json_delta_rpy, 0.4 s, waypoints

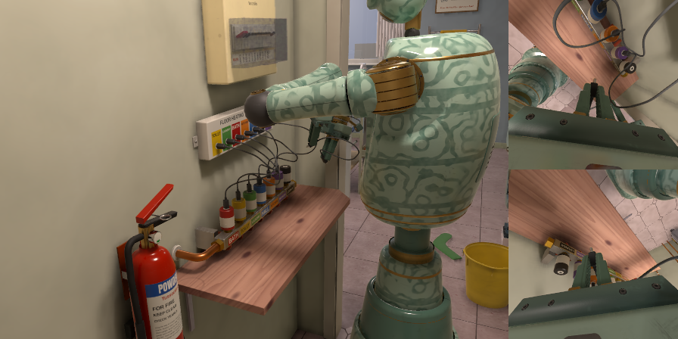R 326 -192 191, 24 33 -91, -84 54 -2, 12. L 326 -57 280, 26 -13 -96, 58 -77 26, 12. Base. Camera -127 1197 615, 45 -84 -31, -89 -46 -4

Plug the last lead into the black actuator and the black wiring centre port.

{"right": {"position": {"x": 49.8, "y": 7.1, "z": 4.0}, "rotation": {"roll": 18.0, "pitch": -10.4, "yaw": -8.6}, "grip": 0.00}, "left": {"position": {"x": 30.7, "y": -14.2, "z": 35.2}, "rotation": {"roll": -9.4, "pitch": -14.1, "yaw": -14.0}, "grip": 0.00}, "base": {"forward": 0.3, "left": -0.1, "turn_left": 0.0}}
